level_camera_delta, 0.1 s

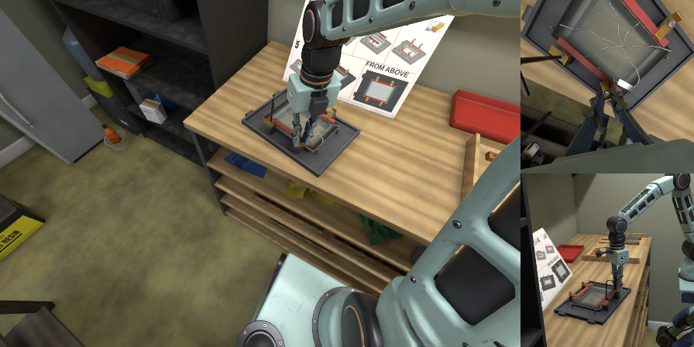R 114 446 392, 1 100 0, 98 -1 22, 15. Base. Head 30 58. Camera 1393, 0 85 53, 100 0 0

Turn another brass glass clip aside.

R502501501500455501485 B500500500
